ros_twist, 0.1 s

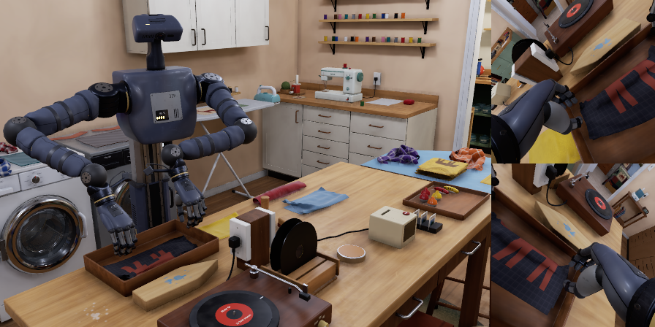R 523 -365 103, -10 -2 -99, 96 25 -11, 30, tips 15 24 124, 21 69 125, 4 70 125, -13 70 122, -27 72 109. L 480 -135 102, -10 -2 -99, -99 -11 10, 30, tips 15 -24 124, 21 -69 125, 4 -70 125, -12 -69 122, -28 -72 109. Base. Camera 1724 -780 734, -78 55 -30, 59 81 -2

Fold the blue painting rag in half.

right_twist: {linear: {x: -0.003, y: -0.004, z: 0.005}, angular: {x: 0.01, y: -0.05, z: 0.00}}
right_gripper: {position: 0.031}
right_thumb: {thumb_x: 0.000, thumb_y: 0.000, thumb_z: 0.000}
right_index: {index_x: 0.000, index_y: 0.000, index_z: 0.000}
right_middle: {middle_x: 0.000, middle_y: 0.000, middle_z: 0.000}
right_ring: {ring_x: 0.000, ring_y: 0.000, ring_z: 0.000}
right_little: {little_x: 0.000, little_y: 0.000, little_z: 0.000}
left_twist: {linear: {x: -0.003, y: 0.002, z: 0.006}, angular: {x: -0.01, y: -0.01, z: 0.03}}
left_gripper: {position: 0.030}
left_thumb: {thumb_x: 0.000, thumb_y: 0.000, thumb_z: 0.000}
left_index: {index_x: 0.000, index_y: 0.000, index_z: 0.000}
left_middle: {middle_x: 0.000, middle_y: 0.000, middle_z: 0.000}
left_ring: {ring_x: 0.000, ring_y: 0.000, ring_z: 0.000}
left_little: {little_x: 0.000, little_y: 0.000, little_z: 0.000}
cmd_vel: {linear: {x: 0.000, y: 0.000}, angular: {z: 0.00}}
